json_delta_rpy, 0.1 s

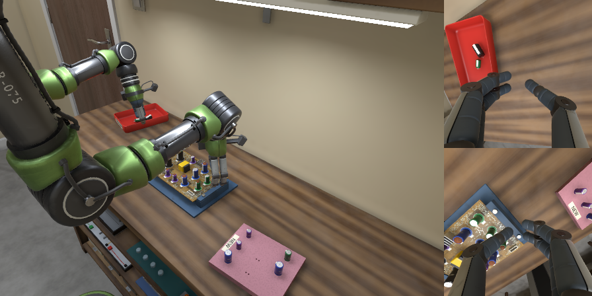R 509 -180 873, -6 -10 -99, -54 -83 12, 14, tips 0 -17 145, 12 15 146, -12 15 146. L 563 259 888, 24 20 -95, -38 -88 -28, 22, tips 0 20 145, 12 -19 146, -12 -18 146. Base. Camera 38 -633 1415, 61 56 -56, 68 -73 1

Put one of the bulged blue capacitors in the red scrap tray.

{"right": {"position": {"x": -2.7, "y": -11.9, "z": 0.1}, "rotation": {"roll": -0.3, "pitch": -0.2, "yaw": -2.9}, "grip": 0.12}, "left": {"position": {"x": -4.5, "y": -16.9, "z": 0.6}, "rotation": {"roll": 2.2, "pitch": -1.3, "yaw": -10.1}}}
